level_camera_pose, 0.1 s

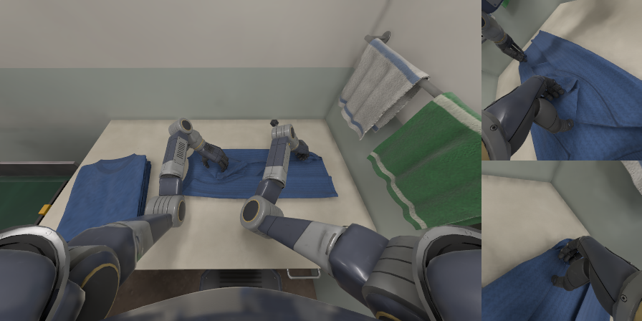R 252 623 469, 0 100 0, 92 0 39, 40, tips 15 19 125, 21 73 126, 4 75 125, -13 73 122, -28 76 110. L -120 634 410, 0 100 0, -98 0 22, 59, tips 15 -10 124, 21 -84 125, 4 -84 125, -13 -85 121, -27 -87 109. Base. Head 0 54. Camera 1455, 0 81 58, 100 0 0
R563656367500600500592500539040t500500500i500500500m500500500r500500500l500500500 L470658352500600500402500522059t500500500i500500500m500500500r500500500l500500500 B500500500 E500500

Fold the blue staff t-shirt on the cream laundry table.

R563658367500600500593500536020t501517496i500490498m500495499r500494500l500495500 L470659352500600500402500522059r500501500l500501500
